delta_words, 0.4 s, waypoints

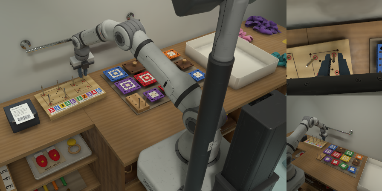R -292 920 1261, -10 98 16, 84 0 55, 17. Base. Camera 994, 1 64 77, 100 -2 0

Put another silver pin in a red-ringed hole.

R right 35 up 48 near 23 tipnear 1 B500500500
